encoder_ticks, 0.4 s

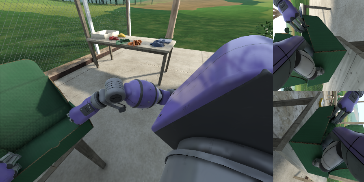R joints 48 49 -26 134 52 -57 -53, 481 -116 944, 76 0 -65, -1 100 0, 3, tips 16 34 123, 21 52 125, 5 53 124, -12 52 121. L joints 51 53 -31 134 51 -54 -50, 481 114 944, 76 0 -65, 0 100 1, 3, tips 15 -36 124, 21 -54 125, 2 -54 125, -13 -54 121. Torso joints 406. Base. Head -54 41. Camera 144 -70 1294, 44 -61 -66, -81 -58 0
2592,2610,1752,3575,2635,1400,1443,3,16,34,123,21,52,125,5,53,124,-12,52,121,2625,2650,1700,3578,2624,1435,1484,3,15,-36,124,21,-54,125,2,-54,125,-13,-54,121,406,0,0,2048,1428,2519

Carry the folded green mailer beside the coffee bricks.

2592,2608,1751,3577,2630,1397,1447,0,17,71,103,19,34,116,5,40,117,-11,45,118,2619,2654,1705,3580,2622,1441,1488,0,21,-73,104,19,-33,114,5,-42,119,-12,-46,116,406,1,-23,2109,1428,2519
